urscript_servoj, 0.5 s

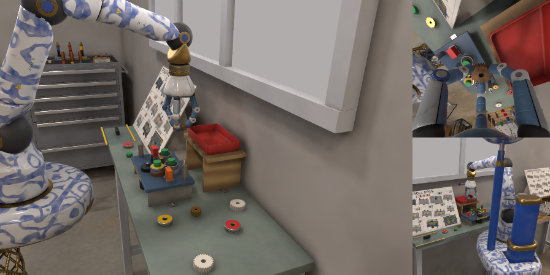R joints 5 20 34 94 -12 70 66, 477 165 181, 0 0 -100, 82 -57 0, 33, tips 0 -24 146, 21 12 146, -22 12 146. Torso joints 493. Base. Camera 567 -746 502, -1 93 -37, 100 2 2
servoj([0.0896, 0.3427, 0.5917, 1.6397, -0.2018, 1.2205, 1.1564])
rq_move(196)
set_thumb([0.000, -0.024, 0.146])
set_index([0.021, 0.012, 0.146])
set_middle([-0.022, 0.012, 0.146])
set_torso([0.493])
set_base([0.000, 0.000, 0.0000])

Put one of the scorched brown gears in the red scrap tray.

servoj([0.0393, 0.5550, 0.6259, 1.3996, -0.3514, 1.1812, 0.9804])
rq_move(224)
set_thumb([0.000, -0.012, 0.141])
set_index([0.007, 0.004, 0.140])
set_middle([-0.008, 0.003, 0.139])
set_base([0.000, 0.000, 0.0001])
